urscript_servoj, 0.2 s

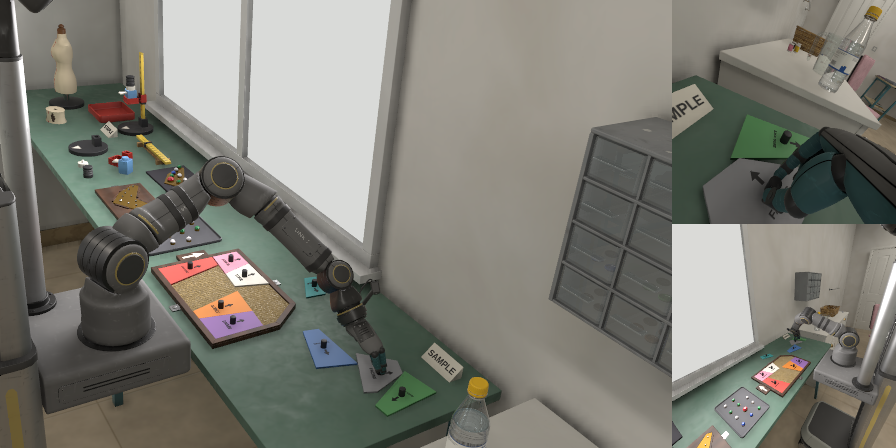R joints -16 62 -44 91 -3 23 109, 540 -245 783, 34 -7 -94, -22 -98 0, 5, tips 13 26 105, 13 51 106, 5 37 62. Torso joints 512. Base. Camera -314 -1219 1739, 53 73 -44, 83 -55 9
servoj([-0.2875, 1.0774, -0.7760, 1.5801, -0.0584, 0.3961, 1.8970])
rq_move(239)
set_thumb([0.013, 0.026, 0.105])
set_index([0.013, 0.051, 0.106])
set_middle([0.005, 0.037, 0.062])
set_torso([0.512])
set_base([0.000, 0.000, 0.0000])

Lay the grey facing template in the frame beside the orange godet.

servoj([-0.2966, 1.0855, -0.7841, 1.5789, -0.0598, 0.3984, 1.9044])
rq_move(254)
set_thumb([0.013, 0.030, 0.105])
set_index([0.014, 0.047, 0.105])
set_middle([0.005, 0.036, 0.062])
